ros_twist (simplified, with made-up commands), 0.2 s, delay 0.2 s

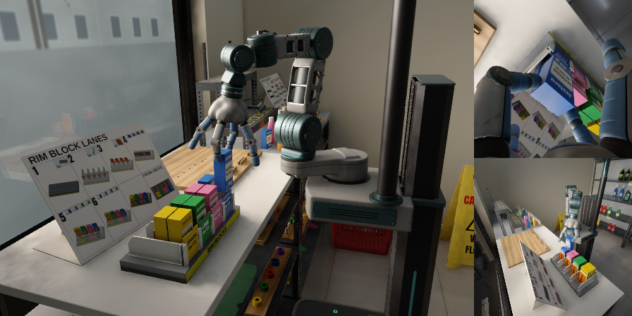R 379 279 1085, 17 7 -98, 2 100 7, 52, tips 0 -35 156, 98 0 156, 0 36 156, -97 0 156. Base. Camera 5 1202 1395, 32 -89 -31, -94 -33 -4

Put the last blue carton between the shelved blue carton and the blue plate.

twist: {linear: {x: 0.045, y: -0.001, z: -0.027}, angular: {x: 0.05, y: -0.02, z: 0.00}}
gripper: {position: 0.036}
thumb: {thumb_x: 0.000, thumb_y: 0.000, thumb_z: 0.000}
index: {index_x: 0.000, index_y: 0.000, index_z: 0.000}
middle: {middle_x: 0.000, middle_y: 0.000, middle_z: 0.000}
ring: {ring_x: 0.000, ring_y: 0.000, ring_z: 0.000}
cmd_vel: {linear: {x: 0.000, y: 0.000}, angular: {z: 0.00}}
